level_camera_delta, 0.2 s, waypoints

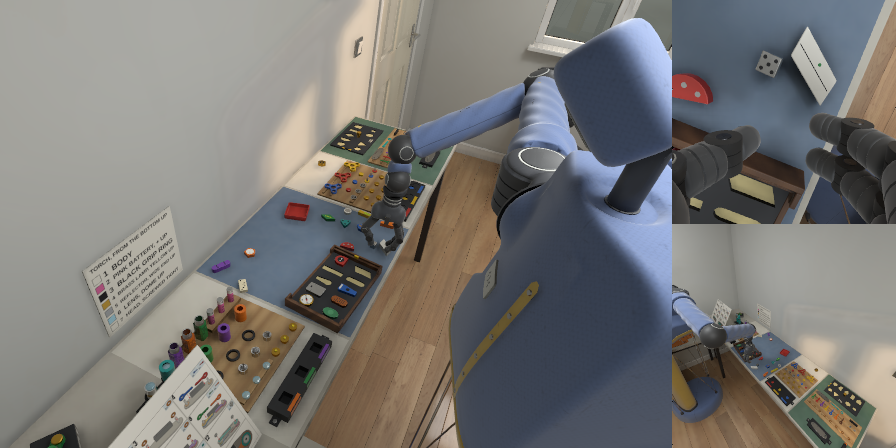R 227 1005 1136, -7 100 1, 98 7 -20, 37, tips 0 -30 177, 15 29 178, -15 29 178. Base. Camera 1901, 5 63 77, 100 -7 0

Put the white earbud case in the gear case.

R521512531502428493499t500500500i500499500m500500500 B500500500
